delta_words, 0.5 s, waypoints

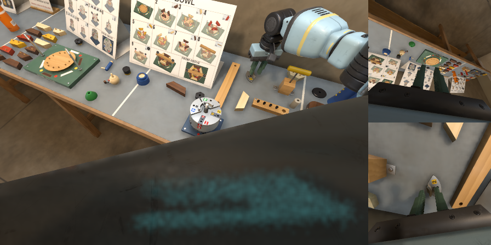R 315 505 554, 0 100 0, -100 0 -7, 24. L -476 226 243, -14 82 56, -98 -19 4, 21. Base. Head -15 60. Camera 541, 0 87 50, 100 0 0

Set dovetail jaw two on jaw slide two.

R down 9 tipaway 0 L right 0 B500500500
